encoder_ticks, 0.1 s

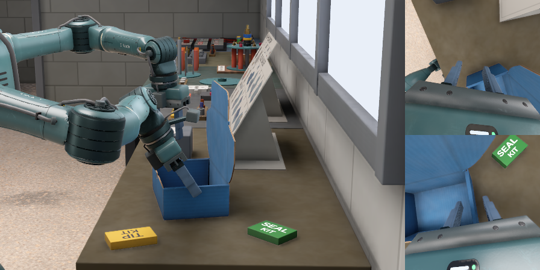R joints 78 38 -88 113 -132 80 -102, 509 -123 872, 53 0 -85, 0 -100 0, 47. L joints 97 36 -98 94 -90 87 -70, 507 165 920, 9 6 -99, 79 -62 3, 48. Torso joints 339. Base. Camera 254 -1442 1305, 20 95 -23, 98 -21 0
2935,2485,1042,3331,546,2964,885,47,3154,2455,936,3117,1019,3033,1251,48,339,0,0,2048

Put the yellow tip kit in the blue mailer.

2979,2518,1084,3360,712,3026,826,56,3145,2504,944,3099,1033,3047,1229,54,341,0,0,2048
